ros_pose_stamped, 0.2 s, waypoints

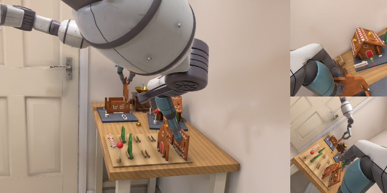R 635 -260 260, 33 34 -88, -12 94 32, 119, tips 21 -14 152, 30 130 154, 6 130 155. L 722 653 198, 7 0 -100, -100 -3 -7, 3, tips 21 -44 153, 29 -67 155, 6 -69 154. Base. Camera 371 -930 480, 28 93 -22, 96 -27 6
right_pose: {position: {x: 0.6347, y: -0.2604, z: 0.2596}, orientation: {x: -0.029, y: 0.969, z: 0.170, w: 0.174}}
right_gripper: {position: 0.1190}
right_thumb: {thumb_x: 0.0213, thumb_y: -0.0136, thumb_z: 0.1519}
right_index: {index_x: 0.0299, index_y: 0.1296, index_z: 0.1536}
right_middle: {middle_x: 0.0058, middle_y: 0.1303, middle_z: 0.1545}
left_pose: {position: {x: 0.7223, y: 0.6528, z: 0.1981}, orientation: {x: -0.719, y: 0.694, z: -0.026, w: 0.024}}
left_gripper: {position: 0.0034}
left_thumb: {thumb_x: 0.0210, thumb_y: -0.0442, thumb_z: 0.1533}
left_index: {index_x: 0.0294, index_y: -0.0670, index_z: 0.1548}
left_middle: {middle_x: 0.0058, middle_y: -0.0688, middle_z: 0.1542}
base: {forward: 0.0000, left: 0.0000, turn_left: 0.000}

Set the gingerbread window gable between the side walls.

right_pose: {position: {x: 0.6347, y: -0.2606, z: 0.2597}, orientation: {x: -0.029, y: 0.969, z: 0.170, w: 0.174}}
right_thumb: {thumb_x: 0.0212, thumb_y: -0.0135, thumb_z: 0.1519}
right_index: {index_x: 0.0300, index_y: 0.1295, index_z: 0.1536}
right_middle: {middle_x: 0.0057, middle_y: 0.1302, middle_z: 0.1545}
left_pose: {position: {x: 0.7241, y: 0.6531, z: 0.1911}, orientation: {x: -0.722, y: 0.691, z: -0.020, w: 0.016}}
left_gripper: {position: 0.0000}
left_thumb: {thumb_x: 0.0224, thumb_y: -0.0540, thumb_z: 0.1501}
left_index: {index_x: 0.0292, index_y: -0.0601, index_z: 0.1525}
left_middle: {middle_x: 0.0059, middle_y: -0.0659, middle_z: 0.1528}
